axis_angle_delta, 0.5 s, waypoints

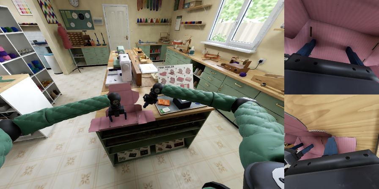R 717 -190 53, 13 45 -88, 2 -89 -45, 0. L 666 38 15, 0 0 -100, -3 -100 0, 100. Base. Head -14 36. Camera 144 -23 621, 78 -20 -59, -24 -97 0

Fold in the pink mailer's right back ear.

right position: 5.1 0.3 -1.4; rotation: -0.98 -0.20 0.00 3.3
left position: -0.1 0.0 -1.3; rotation: -0.15 0.51 -0.85 0.3; gripper: 10.0
base: 0.0 0.0 0.0
head: 0.0 -0.2
